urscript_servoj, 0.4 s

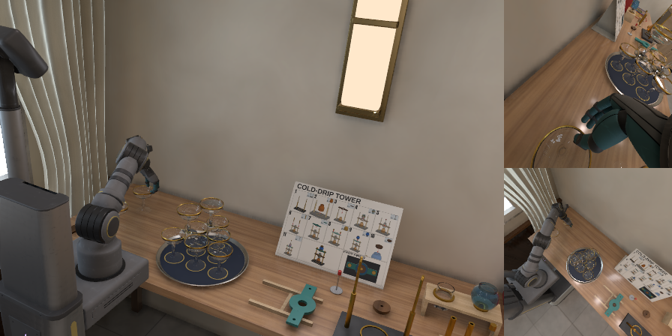R joints -9 56 36 60 -49 77 151, 580 212 132, 29 35 -89, -11 -91 -39, 20, tips 12 23 104, 17 56 105, 3 56 105. Torso joints 518. Base. Camera -781 -857 977, 84 37 -39, 43 -90 8
servoj([-0.1574, 0.9768, 0.6314, 1.0452, -0.8614, 1.3388, 2.6281])
rq_move(191)
set_thumb([0.012, 0.023, 0.104])
set_index([0.017, 0.056, 0.105])
set_middle([0.003, 0.056, 0.105])
set_torso([0.518])
set_base([0.000, 0.000, 0.0000])

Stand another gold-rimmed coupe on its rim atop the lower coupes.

servoj([-0.1750, 1.0502, 0.6215, 1.0398, -0.9048, 1.2871, 2.6627])
